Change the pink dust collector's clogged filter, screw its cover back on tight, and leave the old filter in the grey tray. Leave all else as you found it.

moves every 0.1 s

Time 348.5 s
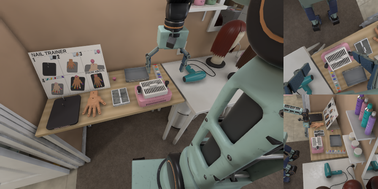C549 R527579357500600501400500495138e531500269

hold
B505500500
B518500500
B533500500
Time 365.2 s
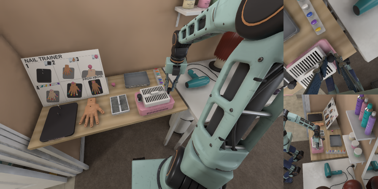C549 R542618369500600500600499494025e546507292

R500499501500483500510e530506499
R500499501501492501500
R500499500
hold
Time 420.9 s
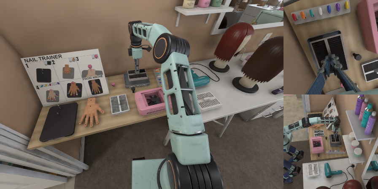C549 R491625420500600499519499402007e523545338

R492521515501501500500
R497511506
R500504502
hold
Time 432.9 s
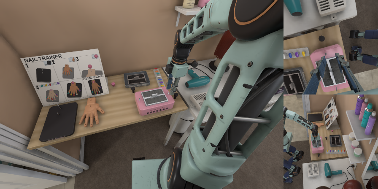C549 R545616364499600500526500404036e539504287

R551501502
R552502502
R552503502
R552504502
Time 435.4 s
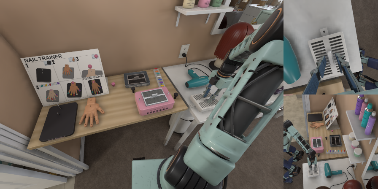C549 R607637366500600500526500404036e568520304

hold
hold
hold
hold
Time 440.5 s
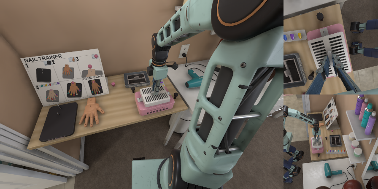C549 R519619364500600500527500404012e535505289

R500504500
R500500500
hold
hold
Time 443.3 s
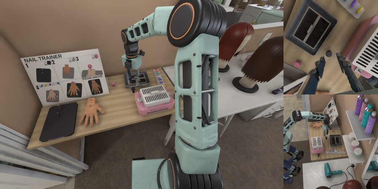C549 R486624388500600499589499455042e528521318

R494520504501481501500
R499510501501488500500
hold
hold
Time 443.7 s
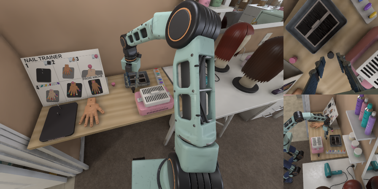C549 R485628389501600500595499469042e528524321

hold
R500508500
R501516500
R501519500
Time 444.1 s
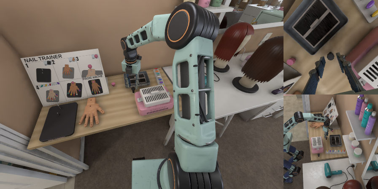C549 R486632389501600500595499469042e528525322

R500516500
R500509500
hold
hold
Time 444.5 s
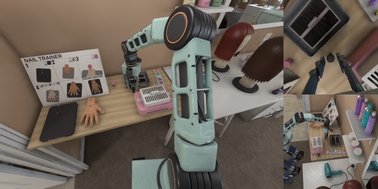C549 R486636389500600500595500469042e528526324

R500500500500500501479
hold
hold
hold
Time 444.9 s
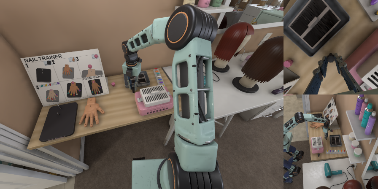C549 R486636389500600500595500469025e528526323

hold
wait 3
R500490500500496500500
R501478499500490500500
R502465494500485500500
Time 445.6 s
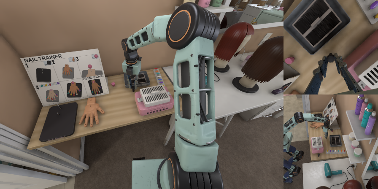C549 R486631389500600500597500476025e529525322

R504457488500481500500
R508456478500479500500
R511461470500480499500
R514469462499480499500
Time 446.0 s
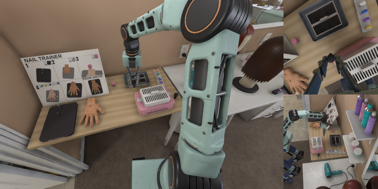C549 R489613380500600501600500505025e534515309

R515478457499480500500
R516489456499479500500
R515497458499480500500
R511506471498482500500e509493480
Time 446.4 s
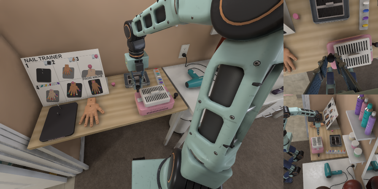C549 R495607362500600502594500535025e536505290

R507510483498486500500e521502501
R503508495499492500500e518504508
Re508502504
hold
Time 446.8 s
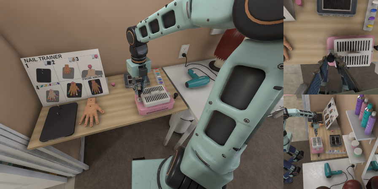C549 R497610357500600500588500547025e542506291

R500500500
hold
R500503499
R500505499500501500500e504502504
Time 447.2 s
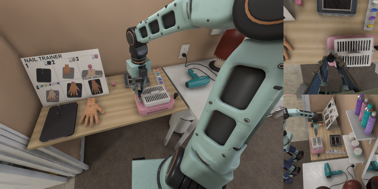C549 R497611357500600500588500547025e542506291

R500505500e507503506
R500505500500502500500e506503506
R500506499
R500506499500501500500
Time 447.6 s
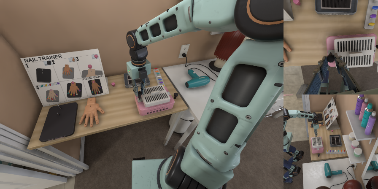C549 R497614357500600500589500545025e544507293

R500506500500501500500
R500505501500501500500
R500505500500501500500
R500506500500502500500
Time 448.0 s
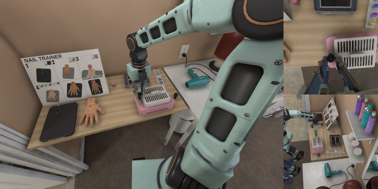C549 R497616357500600500590500544025e544508294

R500506500
R500505500
R500505500
R500505500
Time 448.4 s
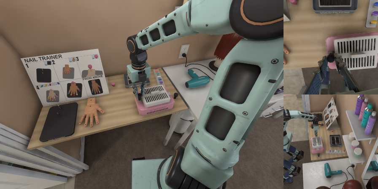C548 R497618357500600500590500543025e544508296

hold
R500500501
R500500500
hold
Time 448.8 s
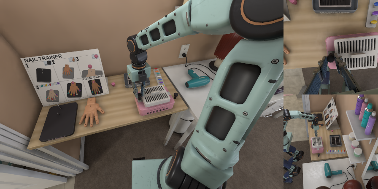C549 R497618357500600500590500543025e545508295

hold
hold
hold
R500501500500503500500
R500501500500517500500
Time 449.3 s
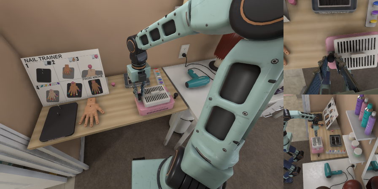C549 R497618357500600500592500538025e544508295

R500501499500533500500
R500501499500545500500
R500501499500553499500
R500501500500556499500
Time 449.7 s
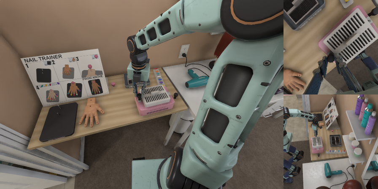C549 R497618357500600500595500469025e539506293

R500501500500557500500
R500501500500558499500
R500501500499557499500
R500501500500556500500
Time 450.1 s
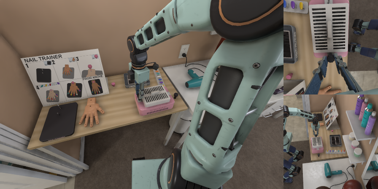C549 R497618357500600500538500408025e535505290

R500501500500557500500
R499501500500557499500
R499502500500558499500
R500502500500557500500
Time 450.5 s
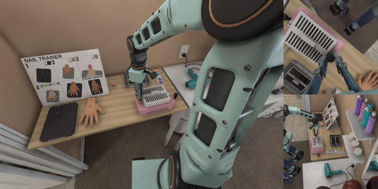C548 R497618357500600500455500411025e531505289

R500502500500557500500
R500502500500557500500
R500502500500557500500
R500502500500557500500
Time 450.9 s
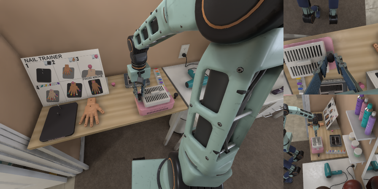C548 R497618357500600500403500476025e529504288

R500502500500557500500
R500502500500557499500
R500502500500557499500
R500502500500558499500
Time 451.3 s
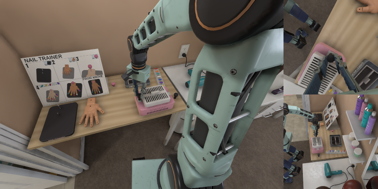C548 R497618357500600500419500558025e527504287

R500502500500557499500
R500502500500557500500
R500502500500557500500
R500502500500557499500
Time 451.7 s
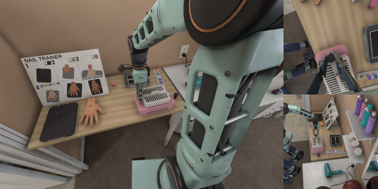C548 R496618357500600500491500600025e525504286

R501502500500557499500e499500501
R501502500500557500500
R501502500500554500500
R500502500500538499500
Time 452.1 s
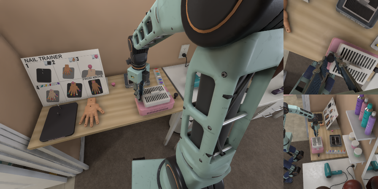C548 R497618357500600500565500576025e524504286

R500502500500521499500
R500502499500512500500
R500502499500510500500
R500502499500510500500
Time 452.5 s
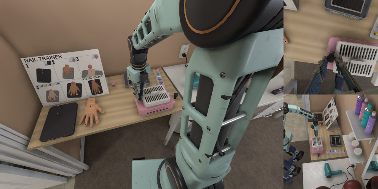C549 R497618357500600500579500562025e523504286

R500502500500510500500
R500502500500510499500
R500502499499510499500
R500502499499510500500e493501499
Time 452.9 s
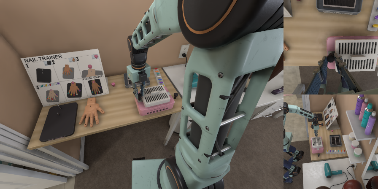C549 R497618357500600500588500548025e523504286

R501503499500510500500e484501496
R501503499500510500500e478501494
R501503499500511499500e474502493
R500503499500511499500e472504493
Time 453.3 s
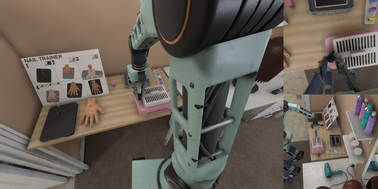C549 R497618357499600500594501533025e515504283

R501503499499511499500e471506493
R501503499500511499510e471507493
R500502499500508499500
hold
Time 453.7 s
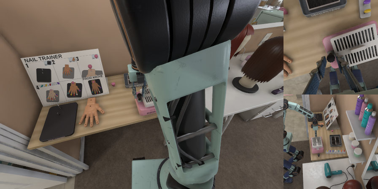C549 R497618357500600500598500520036e505506280

R501500501
hold
hold
R500500500500483500500
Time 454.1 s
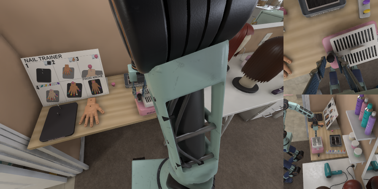C549 R497618357500600500597500523036e505506280

R500500500500465500500
R500500500500453500500
R500500500499446500500
R500500500499444501500
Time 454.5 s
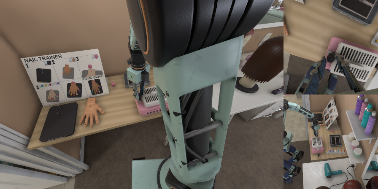C549 R497618357501600500557500582035e508505281

R500500500500444501500
R500500499500443501500
R500500500500443500500
R500500501500443500500e503500502
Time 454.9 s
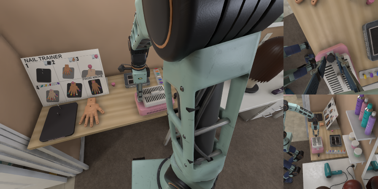C549 R497618357500600500475500597035e512505282

R500500500499443500500
R500500500499444501500
R500500500500443501500
R500500500500444501500
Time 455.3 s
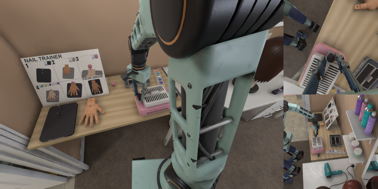C549 R497618357500600500411500545035e514504283

R500500500500443500500
R500500500500443500500
R500500500500443500500
R500501500499444500500
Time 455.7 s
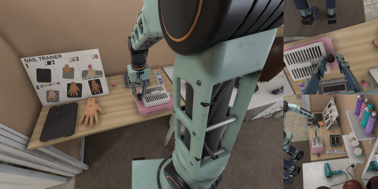C549 R497618357500600500407500462035e517504284

R500500500499443500500
R500500500500443501500
R500500500500443501500
R500500500500443500500
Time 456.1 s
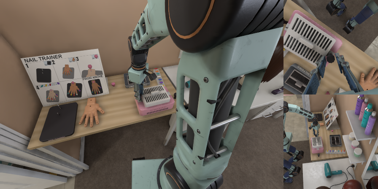C549 R497618357500600500468500405035e519504285

R500500500500442500500
R500500500500443501500e500500501
R500500500499443501500
R499500500500443500500
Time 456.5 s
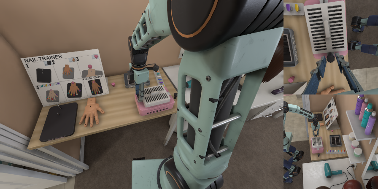C549 R497618357500600500551500414035e520504285

R501500500500443500500
R500500500500443500500
R500500500500443500500
R500500500500443501500
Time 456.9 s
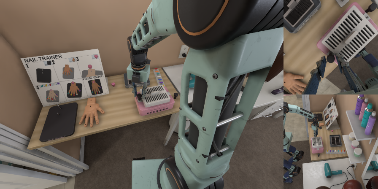C549 R497618357500600500598500482035e522504286

R500500500500447501500
R500501500500462500500e510501504
R500501499499479500500e519501508
R501499500500488500500e524502510
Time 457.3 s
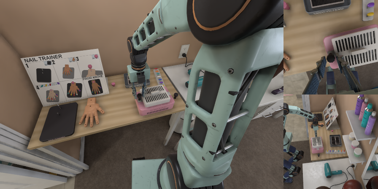C549 R497619357501600500595500531035e526504288

R500499501500490501500e525503510
R499499500500491501486e520503508
hold
hold
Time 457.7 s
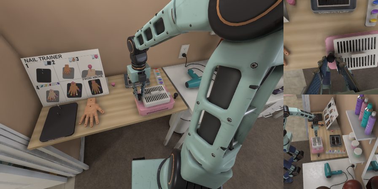C549 R497618357500600500592500540026e534505291

hold
hold
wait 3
R500501500500517500500
R500501500500535500500
